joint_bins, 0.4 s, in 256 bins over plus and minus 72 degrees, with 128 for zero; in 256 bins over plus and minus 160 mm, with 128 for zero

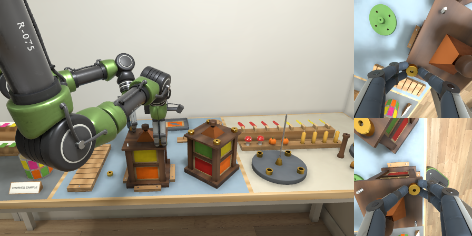R joints -14 0 97 18 -65 149, 500 -89 192, -4 -4 -100, -74 -67 6, 19, tips 0 -18 145, 12 18 146, -12 19 147. L joints -12 14 81 36 -105 78, 510 71 192, 2 4 -100, -50 -86 -5, 19, tips 0 18 145, 12 -18 147, -12 -18 146. Torso joints 844. Base. Camera -34 -633 624, 69 60 -42, 64 -77 -4

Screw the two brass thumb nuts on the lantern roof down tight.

132 141 113 148 79 50 51 128 126 128 128 130 128 128 129 128 124 116 143 109 176 205 51 128 130 128 128 126 128 128 127 128 128 128 128 128
